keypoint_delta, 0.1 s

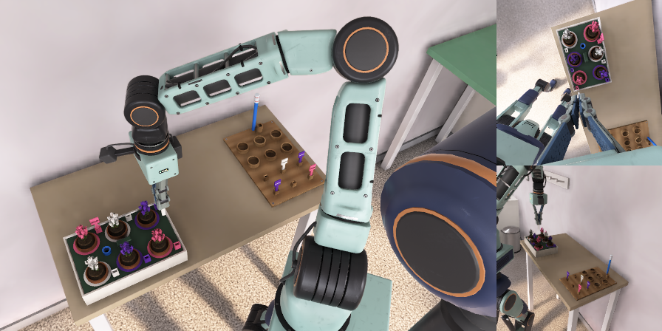R -133 763 524, 0 100 0, -49 0 87, 3. Base. Camera 1018, 6 77 64, 100 -7 0

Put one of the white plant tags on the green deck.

R457506469497500504501500496 B500500500
